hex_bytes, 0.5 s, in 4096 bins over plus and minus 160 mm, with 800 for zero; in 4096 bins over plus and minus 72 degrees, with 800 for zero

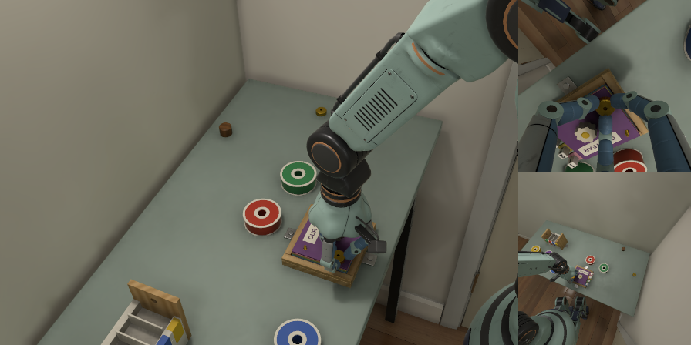R 70 770 572, 0 100 0, -100 0 -2, 17, tips 0 -16 145, 16 7 145, -14 9 145. Base. Camera 816, -6 70 71, 100 8 0

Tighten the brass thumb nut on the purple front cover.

8038018028057FEE6CFB08008008007FB81780F7F07ED809800800800
